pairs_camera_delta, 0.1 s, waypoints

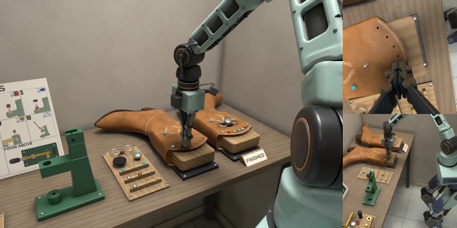R 48 86 875, -1 90 44, 49 38 -79, 0. Base. Camera 1345, 0 -91 -42

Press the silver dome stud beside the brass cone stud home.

position x=+0 y=+16 z=+8 rotation rx=-0.2 ry=+0.3 rz=+0.0 grip=+1 | base forward=+0 left=+0 turn_left=+0.0
